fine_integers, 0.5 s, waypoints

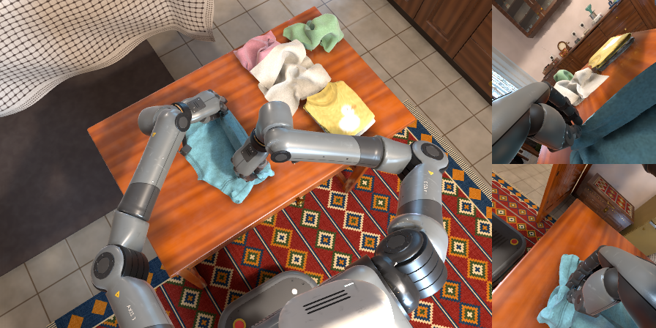R 455 -124 819, 0 -23 -97, 0 97 -23, 0, tips 16 44 121, 24 56 124, 6 56 123, -13 52 121. L 656 -119 821, 13 -33 -93, -8 94 -34, 0, tips 17 -44 121, 25 -58 125, 6 -57 125, -13 -52 121. Base. Camera 143 74 1834, 32 -17 -93, -50 -87 -1
45492,-12450,81919,-6,31177,-3564,0,1634,4379,12095,2430,5597,12432,560,5551,12339,-1298,5174,12142,65649,-11869,82072,-1582,29737,-5163,0,1678,-4400,12139,2450,-5825,12477,560,-5715,12465,-1299,-5172,12090,0,0,0

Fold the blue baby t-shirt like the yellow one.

45410,-10178,79630,15,30981,-4875,0,2134,6878,10795,2340,3889,11682,560,4821,11999,-1323,5249,12141,65395,-9562,79703,-1343,30070,-5268,0,2107,-6934,10831,2299,-3947,11682,560,-4749,12030,-1311,-5210,12092,0,-1,-1
